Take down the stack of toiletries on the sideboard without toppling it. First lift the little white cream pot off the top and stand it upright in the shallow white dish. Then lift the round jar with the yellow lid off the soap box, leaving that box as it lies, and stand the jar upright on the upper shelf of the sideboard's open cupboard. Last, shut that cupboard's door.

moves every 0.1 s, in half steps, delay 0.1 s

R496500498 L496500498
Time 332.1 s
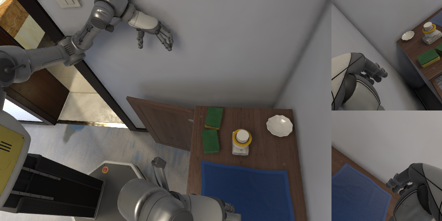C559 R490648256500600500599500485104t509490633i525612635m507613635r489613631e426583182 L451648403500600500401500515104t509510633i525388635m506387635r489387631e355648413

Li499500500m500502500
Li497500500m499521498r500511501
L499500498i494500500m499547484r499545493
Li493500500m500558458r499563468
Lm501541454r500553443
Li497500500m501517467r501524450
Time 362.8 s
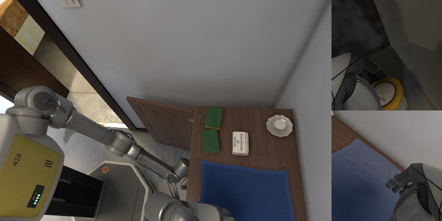C559 R490693256500600500599500485104t509490633i525612635m507613635r489613631e426627182 L496804290514595472402517511058t513486634i525411635m506412636r489417631e394716331

Li500499500m500499500r500498500
Lt500501500m500499500r500498500
Lt499503500i500497500m500495500r500495500
L498500501t499509500i500492500m500493500r500489500
Lt498510500i500488500m500490500r500486500
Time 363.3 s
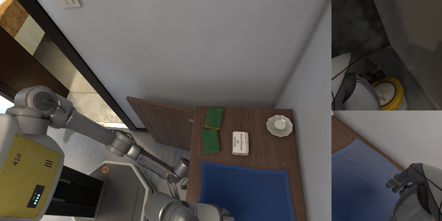C559 R490693256500600500599500485104t509490633i525612635m507613635r489613631e426627182 L496804290514595472402517511066t512489634i525407635m506408636r489413631e394716331

Lt498511500i500489500m500490500r500486500
Li500494500r500491500
Li500499500
L498494501i500502500
L498478501
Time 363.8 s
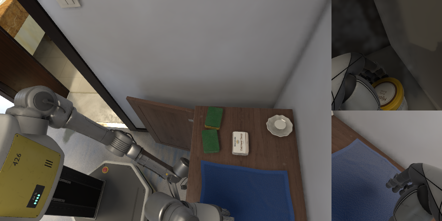C559 R490693256500600500599500485104t509490633i525612635m507613635r489613631e426627182 L496803290514595472402517511090t510502634i525395636m506396636r489397631e394717332

L495456503
L491434501
L479420501
L457418503
L434428508e448510578
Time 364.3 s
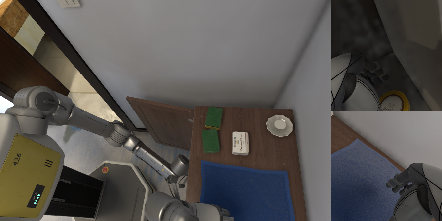C559 R490693256500600500599500485104t509490633i525612635m507613635r489613631e426627182 L494790290514595472402518511089t510502634i525397636m506396636r489396631e389719346

L413448512e434512568
L401466515
L398478515
L404484513
L414488514
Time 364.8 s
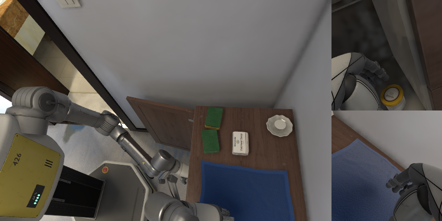C559 R490692256500600500599500485104t509490633i525612635m507613635r489613631e426627182 L472777294514595472402518511089t510502634i525397636m506396636r489396631e369722361

L429490512
L444492509
L461494506e473496517
L481498503
hold
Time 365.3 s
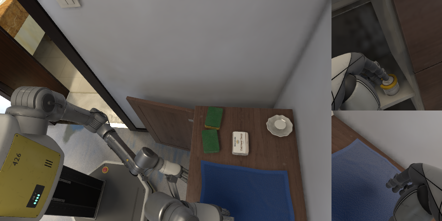C559 R490692256500600500599500485104t509490633i525612635m507613635r489613631e426627182 L454773296514595472402518511089t510502634i525397636m506396636r489396631e353722367

hold
hold
L495480510500494500500i500501500m500501500r500501500
L493456523498488501500t501497500i500504500m500504500r500505500
L489434535499480503500i500505500
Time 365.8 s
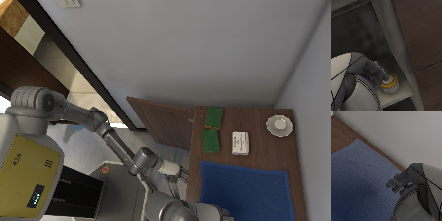C559 R490693256500600500599500485104t509490633i525612635m507613635r489613631e426627182 L454772297514595472402517509089t510502634i525397636m506396636r489396631e353722367

L489420542500476504500t501496500i500504500m500504500r500505500
L488406545500472504500t501497500i500505500m500505500r500505500e486498504
L486402549500470504500t501496500i500505500m500505500r500505500e492500503
L487400551500470504500t501496500i500505500m500505500r500505500
L487402551500470504500t501496500i500505500m500505500r500505500
